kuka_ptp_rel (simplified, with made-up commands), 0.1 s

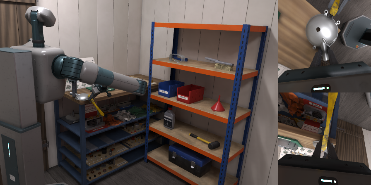R joints 69 32 -90 110 -112 37 -5, 562 74 880, 15 73 -66, -99 13 -8, 21. L joints 100 43 -118 115 -92 68 9, 540 233 887, 0 1 -100, -87 -49 0, 26. Torso joints 715. Base. Camera -823 -1152 1470, 84 47 -28, 50 -86 4

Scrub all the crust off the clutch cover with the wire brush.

R: PTP_REL {A1 0.71, A2 -1.02, A3 0.49, A4 -0.05, A5 0.01, A6 0.94, A7 1.08}
R: GRIP(0.3)
L: GRIP(0.9)
